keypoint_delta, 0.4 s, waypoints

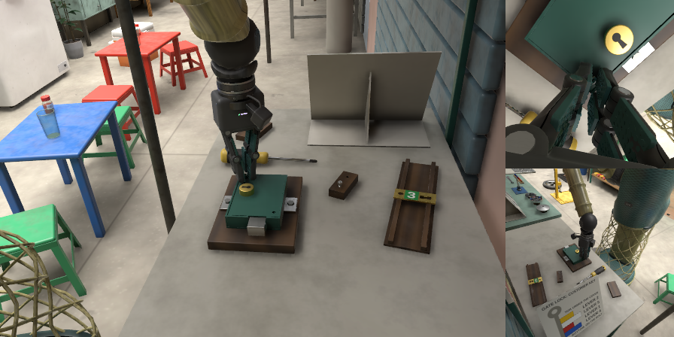R -49 414 691, -1 100 0, -95 -1 -30, 8. Camera 1276, -4 52 85, 100 8 0

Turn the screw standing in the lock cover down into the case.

R508499500492501481511501519
